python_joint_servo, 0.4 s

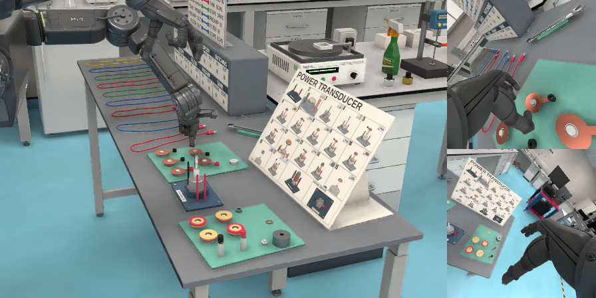R joints -2 123 27 107 111 -67 31, 463 -331 460, 0 0 -100, 100 0 0, 81, tips 13 -11 103, 20 89 104, 5 90 105, -8 34 56, -18 32 50. L joints 94 13 -132 73 81 -80 143, 574 175 46, 0 0 -100, -19 -98 0, 31, tips 13 -10 93, 13 -70 94, 6 -37 62, -8 -34 55, -18 -33 50. Torso joints 784. Base. Camera 359 -1416 753, 17 89 -41, 98 -18 2
right.servo_j([-0.039, 2.149, 0.463, 1.866, 1.931, -1.172, 0.545])
right.gripper.move(0.081)
right.move_thumb(0.013, -0.011, 0.103)
right.move_index(0.020, 0.089, 0.104)
right.move_middle(0.005, 0.090, 0.105)
right.move_ring(-0.008, 0.034, 0.056)
right.move_little(-0.018, 0.032, 0.050)
left.servo_j([1.633, 0.219, -2.299, 1.270, 1.418, -1.399, 2.496])
left.gripper.move(0.031)
left.move_thumb(0.013, -0.010, 0.093)
left.move_index(0.013, -0.070, 0.094)
left.move_middle(0.006, -0.037, 0.062)
left.move_ring(-0.008, -0.034, 0.055)
left.move_little(-0.018, -0.033, 0.050)
torso.move(0.784)
base.move(0.000, 0.000, 0.000)

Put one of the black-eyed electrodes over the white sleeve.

right.move_thumb(0.013, -0.010, 0.103)
left.servo_j([1.625, 0.215, -2.299, 1.261, 1.416, -1.396, 2.495])
left.gripper.move(0.022)
left.move_thumb(0.013, -0.013, 0.091)
left.move_index(0.013, -0.066, 0.092)
left.move_middle(0.006, -0.037, 0.060)
left.move_ring(-0.008, -0.034, 0.054)
left.move_little(-0.018, -0.033, 0.049)
